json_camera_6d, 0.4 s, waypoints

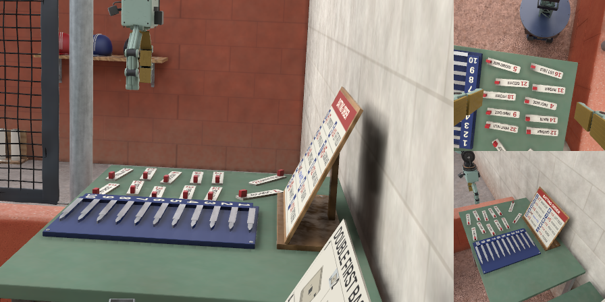R -240 -178 1998, -4 98 19, 7 -19 98, 176. Camera 489, 4 -98 -19
{"arm": {"position": [-0.240, -0.178, 1.998], "rotation": [-0.997, -0.053, 0.062, 0.071, -0.189, 0.979], "gripper": 0.176}}

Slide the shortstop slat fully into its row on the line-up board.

{"arm": {"position": [-0.233, -0.172, 1.995], "rotation": [-0.998, -0.049, 0.045, 0.053, -0.189, 0.980], "gripper": 0.152}}
